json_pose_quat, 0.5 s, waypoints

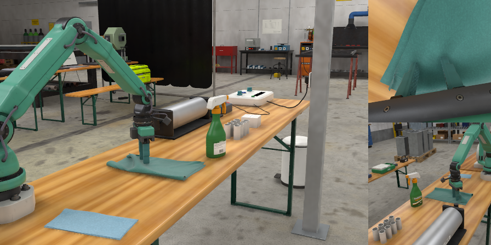R 433 266 16, 0 0 -100, 6 -100 0, 40. Camera 181 -1027 435, 29 93 -22, 95 -30 -1
{"arm": {"position": [0.433, 0.266, 0.016], "rotation": [0.001, 0.999, 0.032, -0.002], "gripper": 0.040}}

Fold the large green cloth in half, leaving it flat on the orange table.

{"arm": {"position": [0.344, 0.243, 0.016], "rotation": [-0.001, 0.946, 0.324, 0.002]}}
